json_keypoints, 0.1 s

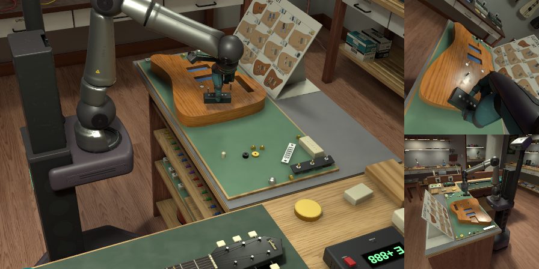R 434 -49 981, 0 -1 -100, 32 95 -1, 17, tips 15 24 125, 15 68 125, 7 45 63, -10 43 56, -22 42 51. Base. Camera -184 -1321 1831, 33 74 -58, 92 -39 2
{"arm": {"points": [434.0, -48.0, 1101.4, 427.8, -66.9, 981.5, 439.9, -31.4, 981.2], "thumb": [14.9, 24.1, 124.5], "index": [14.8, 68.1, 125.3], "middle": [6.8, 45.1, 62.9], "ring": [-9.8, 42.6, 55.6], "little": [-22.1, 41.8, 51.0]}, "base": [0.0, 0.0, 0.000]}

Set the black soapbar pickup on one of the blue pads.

{"arm": {"points": [455.6, 25.1, 1106.8, 453.7, 14.0, 986.8, 458.1, 35.7, 986.8], "thumb": [16.2, 41.9, 120.3], "index": [17.4, 50.3, 120.4], "middle": [6.8, 44.4, 62.8], "ring": [-9.9, 42.0, 56.1], "little": [-21.6, 40.9, 51.7]}, "base": [-0.1, 0.0, 0.000]}
